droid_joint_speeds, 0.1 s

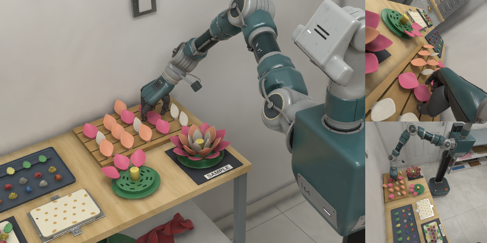R joints 34 116 -96 77 21 35 55, 200 -720 47, 6 -25 -97, 99 15 2, 34, tips 15 13 124, 15 80 125, 7 43 74, -10 40 66, -21 39 60. Torso joints 662. Base. Camera 659 681 1035, -30 -76 -57, -91 40 -5

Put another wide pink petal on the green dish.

[0.00, 0.00, 0.00, 0.00, 0.00, 0.00, 0.00, 0.65, 0.000, 0.000, 0.000, 0.000, 0.000, 0.000, 0.000, 0.000, 0.000, 0.000, 0.000, 0.000, 0.000, 0.000, 0.000, 0.000, 0.000, 0.000, 0.00]
